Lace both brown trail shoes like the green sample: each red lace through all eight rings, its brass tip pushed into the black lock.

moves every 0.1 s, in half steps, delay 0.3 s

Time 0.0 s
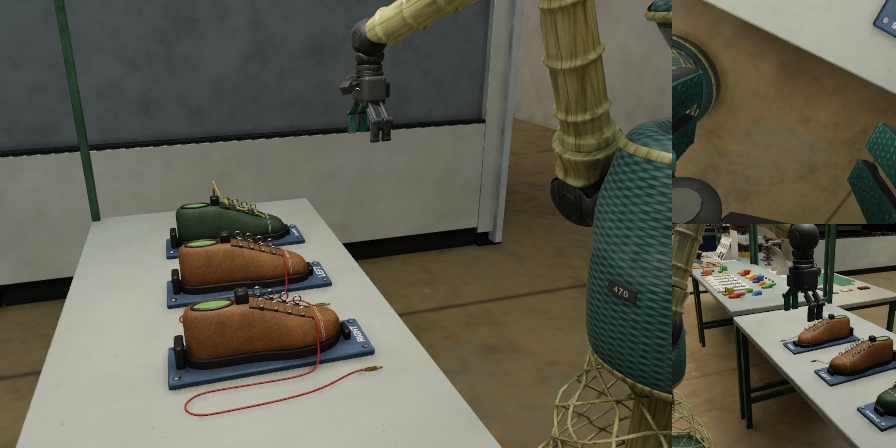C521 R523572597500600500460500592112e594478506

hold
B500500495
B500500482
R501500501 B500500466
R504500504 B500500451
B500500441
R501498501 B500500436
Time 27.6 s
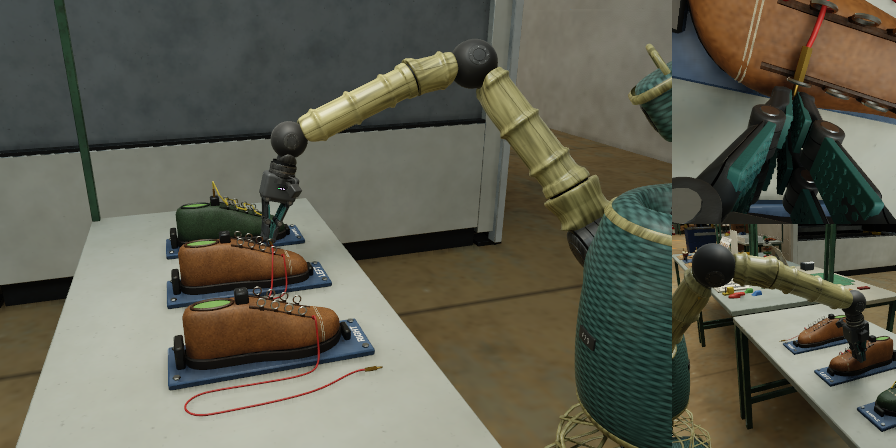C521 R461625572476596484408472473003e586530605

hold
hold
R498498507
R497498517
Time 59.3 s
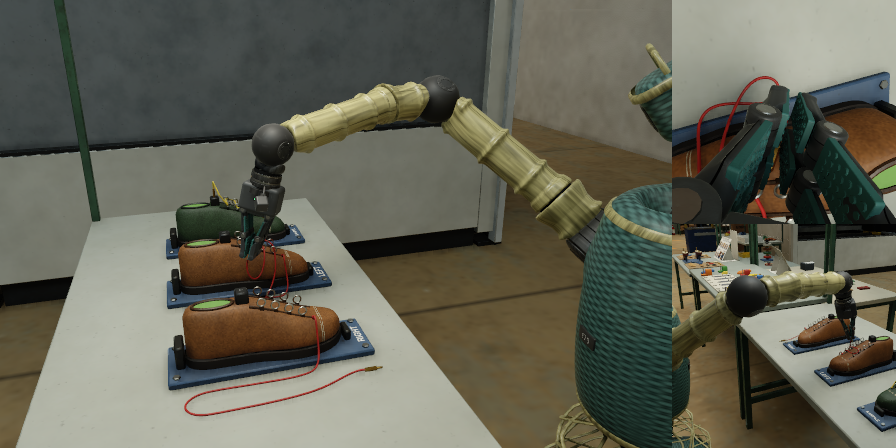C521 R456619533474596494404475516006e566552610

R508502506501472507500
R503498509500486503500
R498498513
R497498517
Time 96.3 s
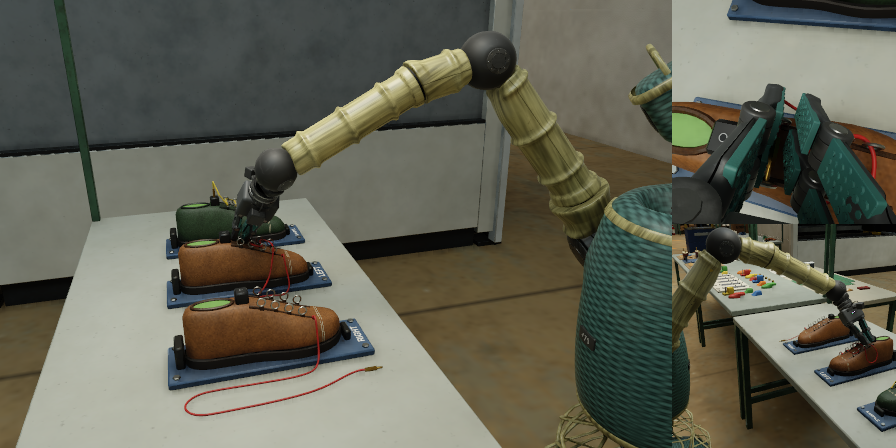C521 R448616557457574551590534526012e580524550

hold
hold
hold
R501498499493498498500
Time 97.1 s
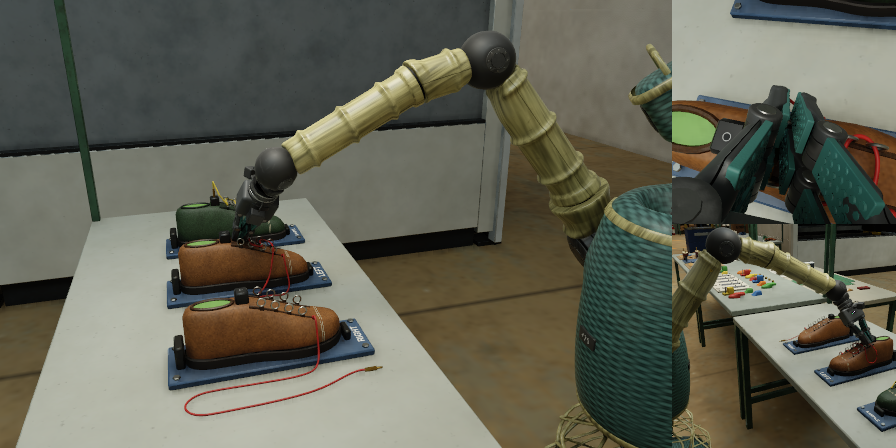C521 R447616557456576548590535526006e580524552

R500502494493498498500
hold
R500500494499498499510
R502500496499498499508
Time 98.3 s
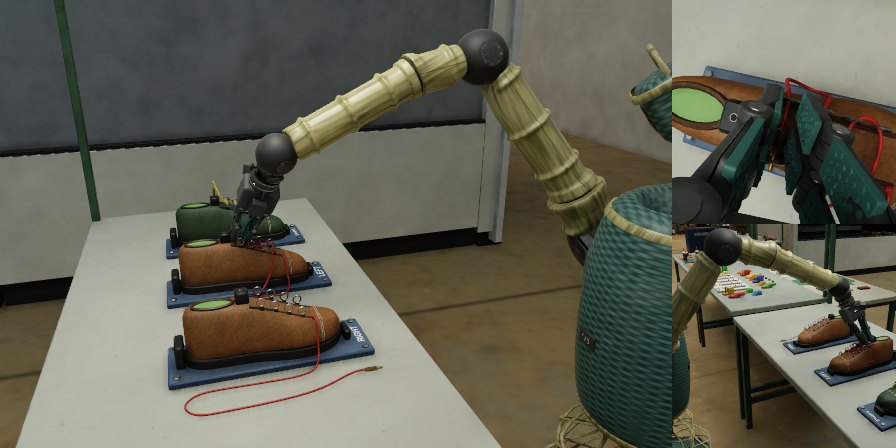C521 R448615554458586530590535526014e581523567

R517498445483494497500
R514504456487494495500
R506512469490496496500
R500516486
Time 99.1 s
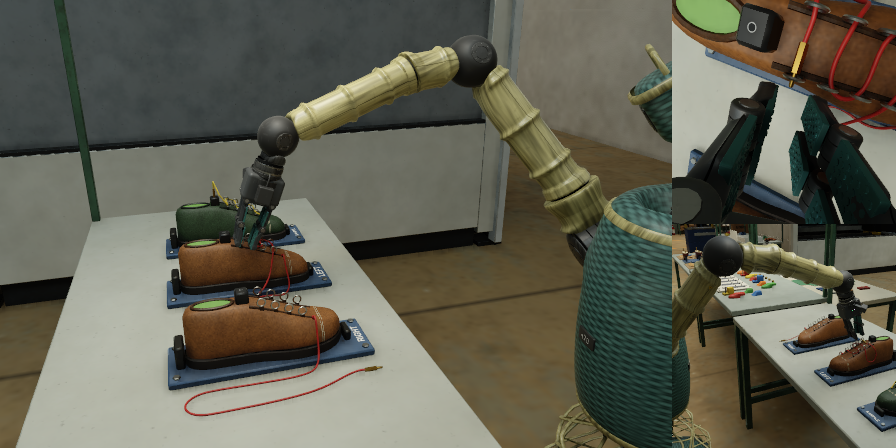C521 R453615541466594493590535526022e580527586

hold
hold
hold
R494508500500500500492
R490514501
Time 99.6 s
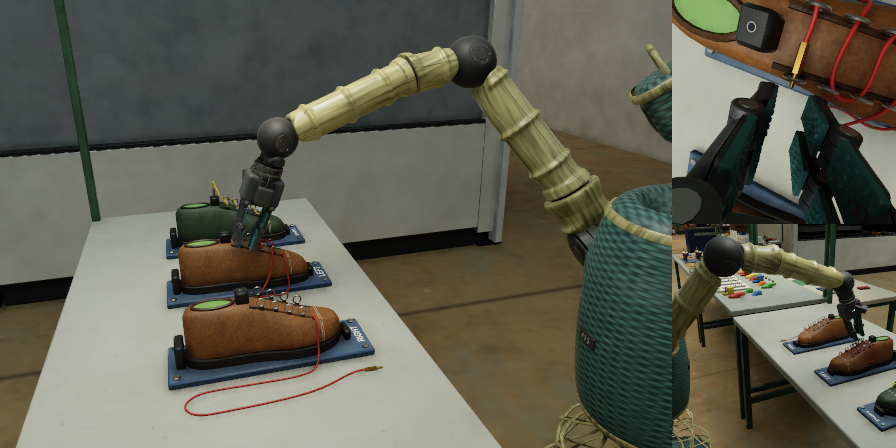C521 R452615540466594492590535526022e580528586

R490516501
R494510503
hold
R500500500
R501500499499500501486
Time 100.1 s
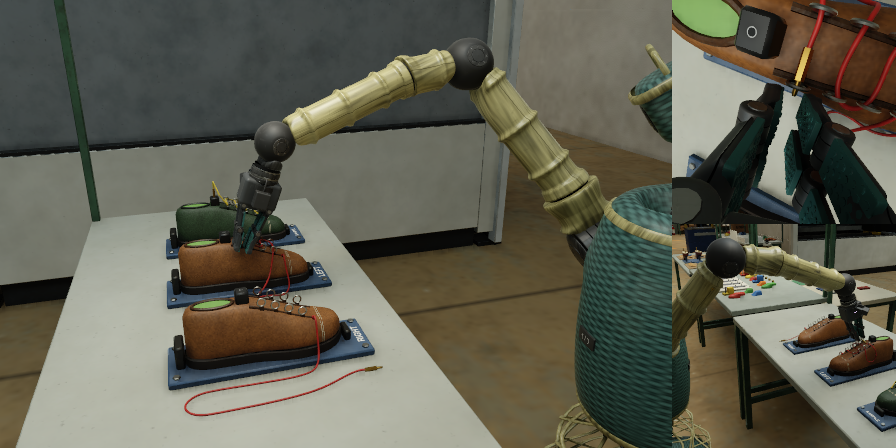C521 R451618541466594492590535526014e578529586

hold
hold
hold
R500500500503500500500
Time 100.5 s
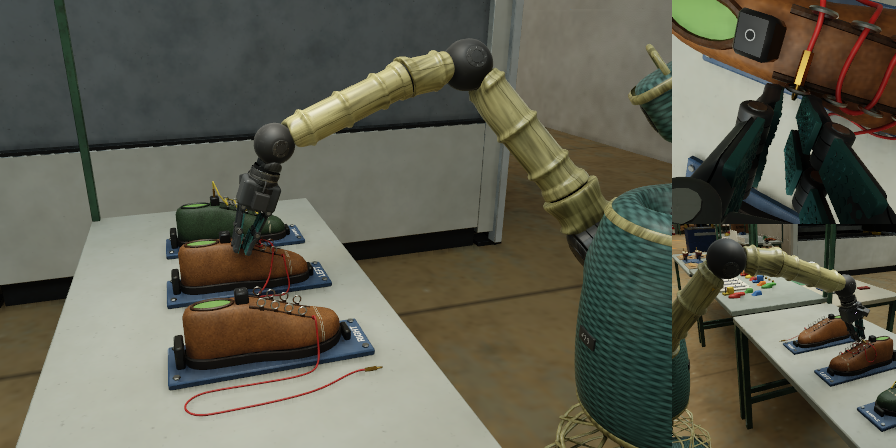C521 R451618541465594492590535526014e578529586

R500500497508502503500
R502498496513504505500
R503498494510504502500
R503498494
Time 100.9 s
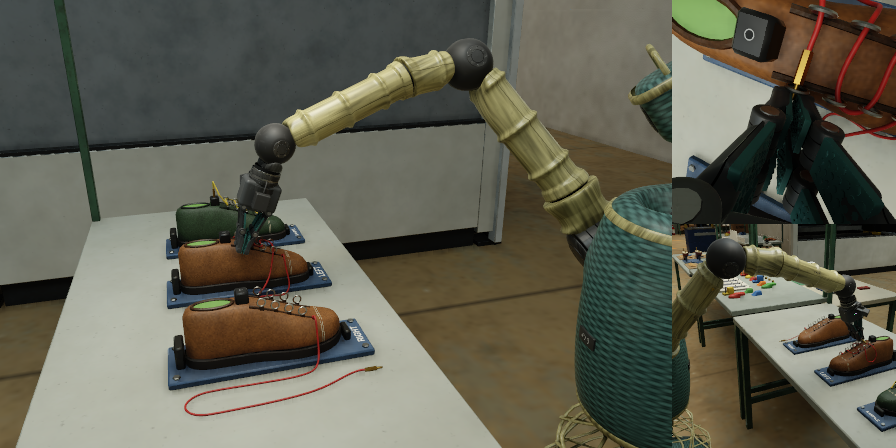C521 R451618541465593492590535526003e578529586

hold
hold
hold
hold
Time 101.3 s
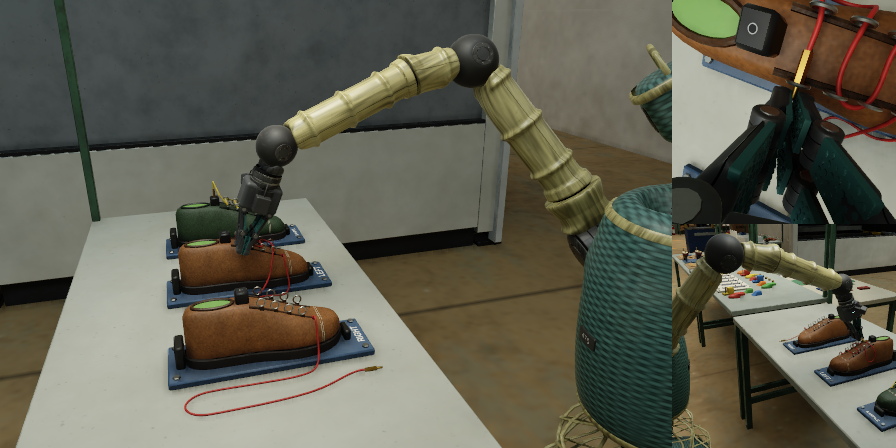C521 R451618540464593499590535526003e579527579

R503498492
R506498480
R511496468e505494487
R517494459e506492486
R528494454500494494500e505494487
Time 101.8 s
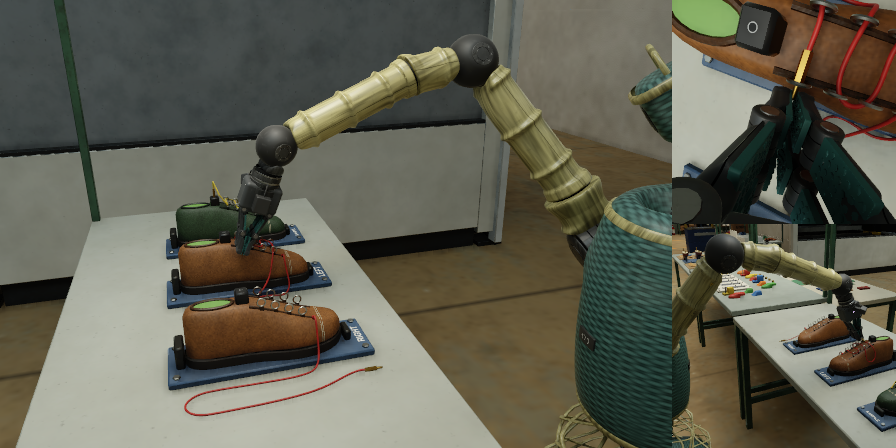C521 R451618539464593499590535526003e579526579

R541496447500486486500e503498494
R559502446500484483500e507494499
R576510444502484482500e514488500
R588516447502484484500e518486499
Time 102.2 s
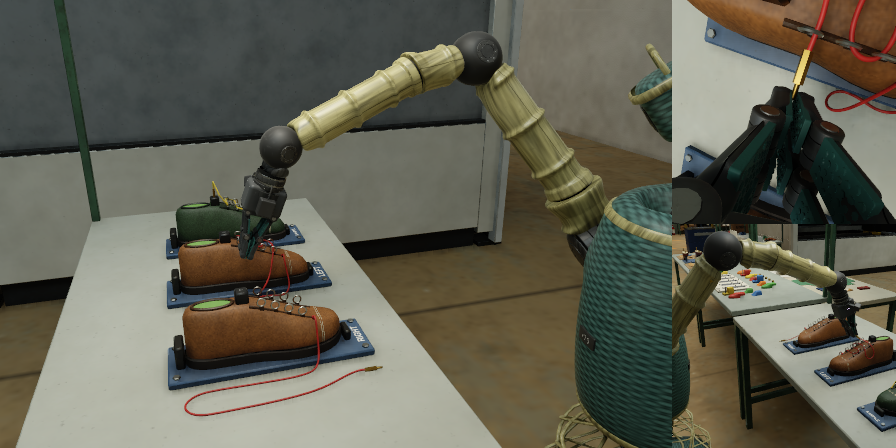C521 R455617531465594499590534528003e580525576

R589520451503486486500e524484499
R592522457503488486500
R593524461502488487500
R594524466500490489500e527484502
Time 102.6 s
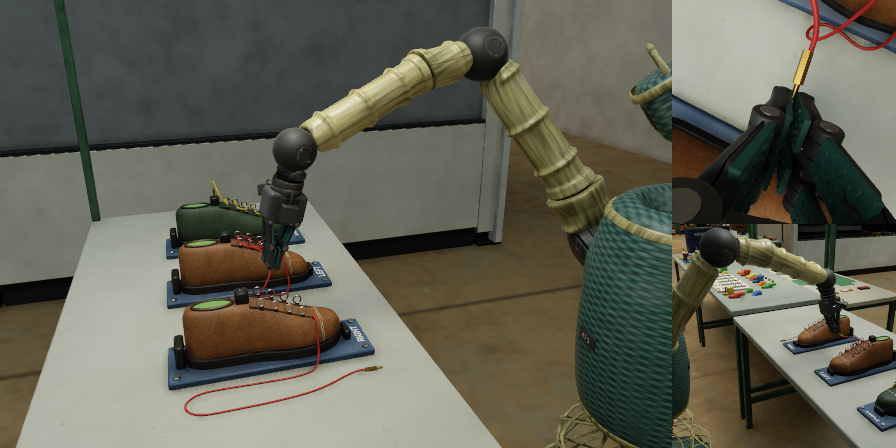C521 R471619519477597496589523539003e584522575

R593526467502492490500e524484502
R594526468502492490500e526484498
R596528470503492489500e526486495
R594528471502492490500e524486494
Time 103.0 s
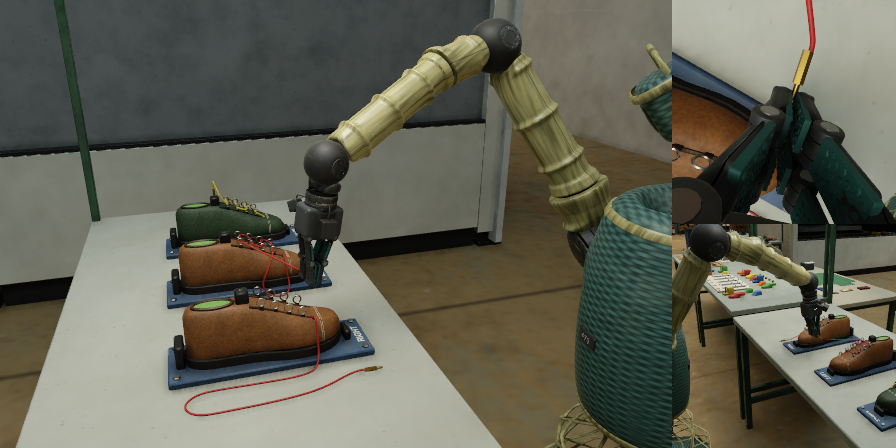C521 R492624510485599497587514547003e590518574

R593528473502492490500e523486492
R594530474503492492500e523488492
R594530474503492492500e521488491
R581524478502494493500e519490491
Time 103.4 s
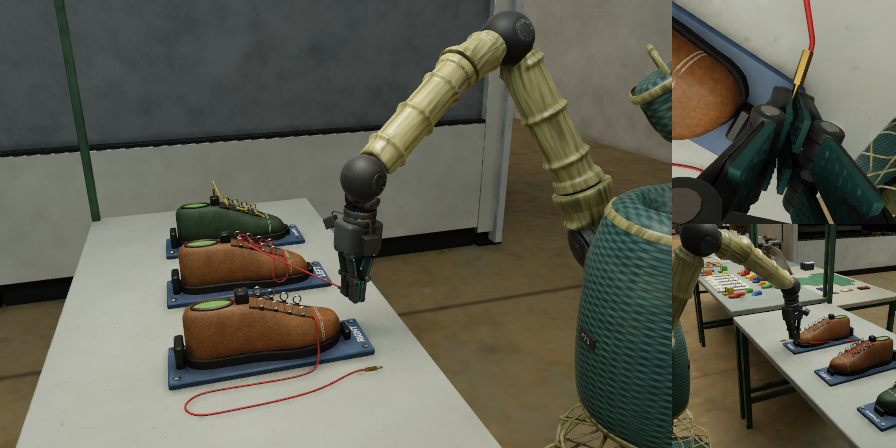C521 R512631504492600498585508553003e596514573

R568520482500496494500e516492493
R551516487500498494500e509494495
R530512494500498497500e503498497
R503508500
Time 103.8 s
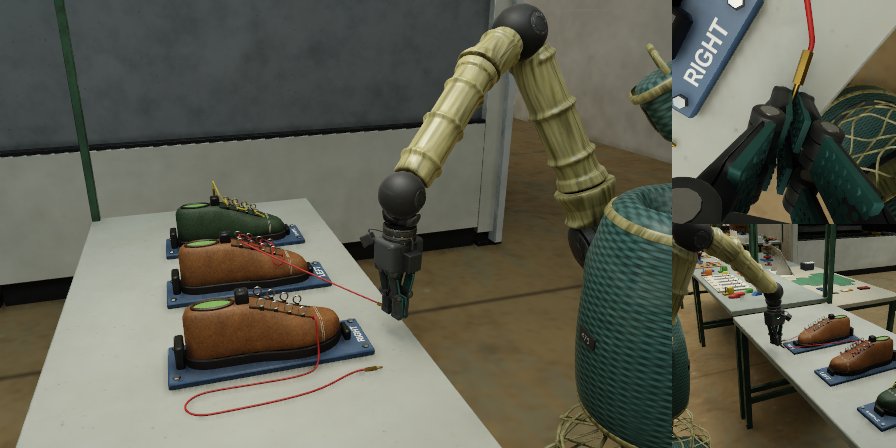C521 R532637498497600500582502558003e602511570

R481508509
R464512518
R454516522
R454518522e466518508
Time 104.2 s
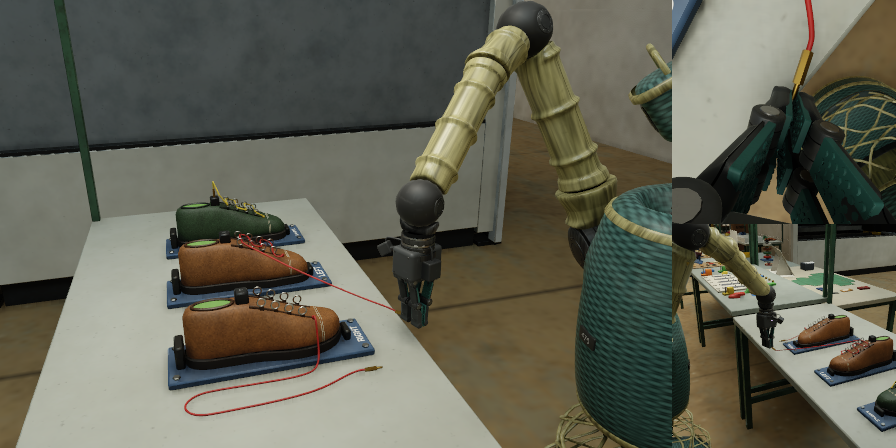C521 R539640497499600500581501559003e603510569

R460520519e467518506
R471522513e476514501
R486518508
R494508503
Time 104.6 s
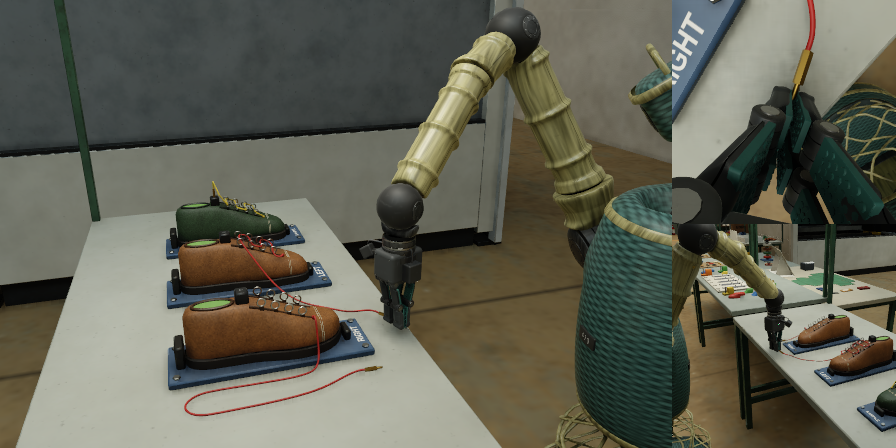C521 R530643501500600500581500559003e597514571

R500502500500500500518
hold
hold
hold
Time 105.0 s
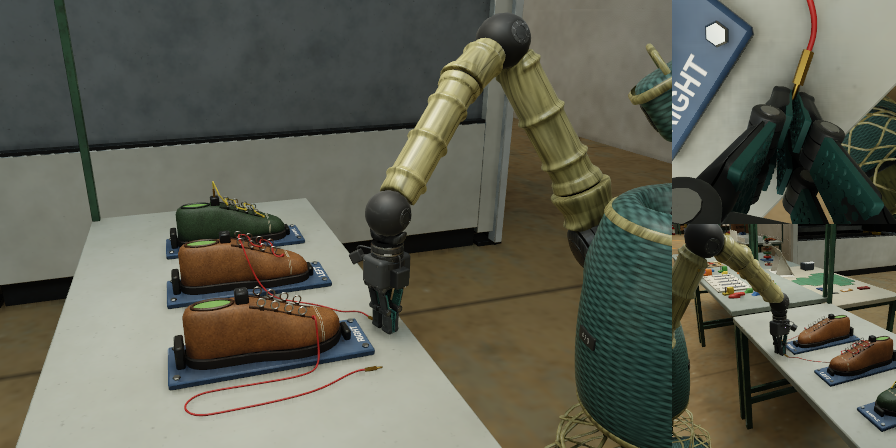C521 R526647503499600500581501559003e593516571

R500498500499500499500
R496494504488500490500
R494488508474500481500
R491486517464500474500
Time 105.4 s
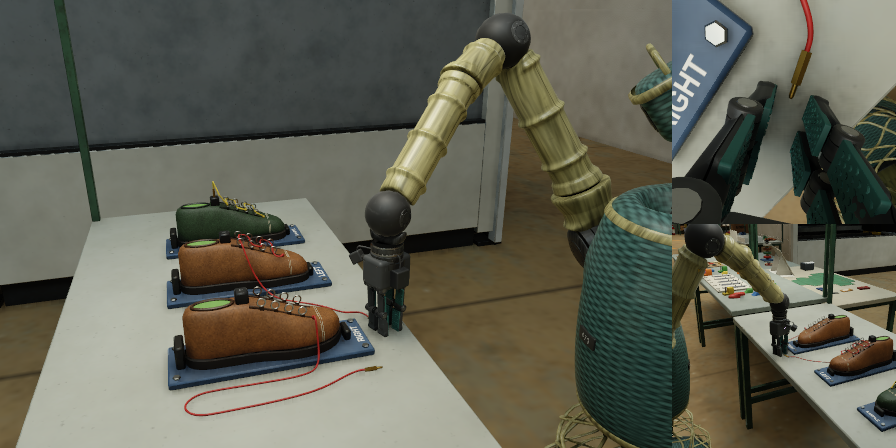C521 R526647503499600500581501559024e593516571

R491484517458500471500
R490486515457500469500e448602643
R488488517454500466500
R487494518456500468500
